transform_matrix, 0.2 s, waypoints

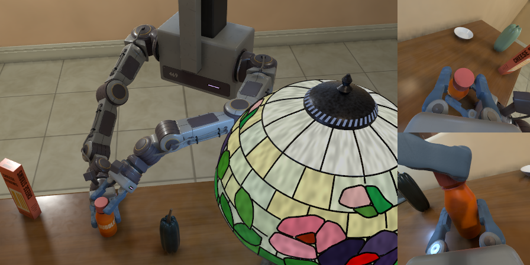R 651 26 47, 74 67 -7, 67 -74 0, 45. L 650 29 121, 84 -30 -46, -34 -94 0, 44. Base. Camera 1141 577 983, -66 -35 -67, -46 89 -1
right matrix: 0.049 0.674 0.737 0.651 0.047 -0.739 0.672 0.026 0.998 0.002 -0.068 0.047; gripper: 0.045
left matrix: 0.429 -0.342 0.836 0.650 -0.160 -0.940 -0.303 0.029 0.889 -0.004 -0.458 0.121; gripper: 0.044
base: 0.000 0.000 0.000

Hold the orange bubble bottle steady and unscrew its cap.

right matrix: 0.050 0.674 0.737 0.650 0.047 -0.739 0.672 0.026 0.998 0.001 -0.069 0.047; gripper: 0.037
left matrix: 0.382 -0.537 0.752 0.650 -0.241 -0.843 -0.480 0.030 0.892 0.002 -0.452 0.121
